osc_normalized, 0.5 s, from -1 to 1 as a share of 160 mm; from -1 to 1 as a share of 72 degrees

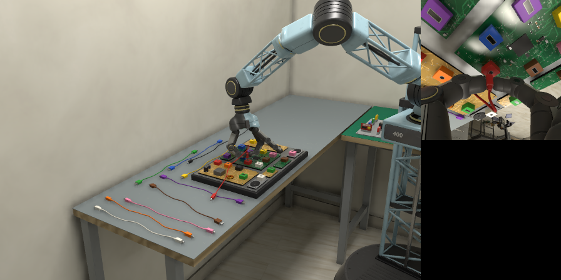R 479 -500 65, 5 21 -98, -86 51 7, 4, tips 0 -17 157, 30 126 155, 0 10 160, -30 123 158. Base. Camera 1614 588 739, -61 -71 -36, -75 66 -3

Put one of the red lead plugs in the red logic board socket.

[-0.014, 0.017, -0.075, 0.000, 0.000, 0.000, 1.00, 0.000, 0.000, 0.000, 0.000, 0.000, 0.000, 0.000, 0.000, 0.000, 0.000, 0.000, 0.000, 0.000, 0.000, 0.000]
